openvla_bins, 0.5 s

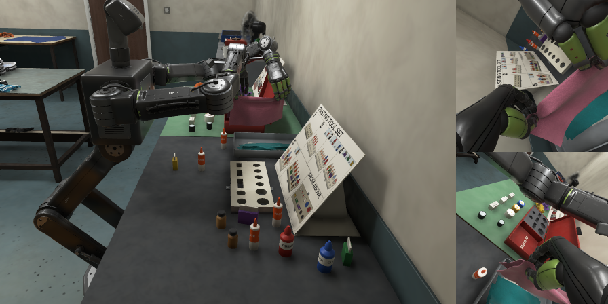R 35 -231 1342, 11 88 46, -2 -46 89, 0, tips 15 44 122, 21 59 125, 4 57 124, -12 54 122, -27 55 109. L 212 -232 1350, 28 85 45, -3 -46 89, 0, tips 16 -46 121, 21 -60 124, 4 -58 124, -12 -56 122, -28 -59 109. Base. Camera 620, 2 -90 -44

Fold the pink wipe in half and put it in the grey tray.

157 141 188 135 130 125 0 128 128 128 128 128 128 128 128 128 128 128 128 128 128 128 156 142 188 134 129 121 1 128 128 128 128 128 128 128 128 128 128 128 128 128 128 128 128 128 128
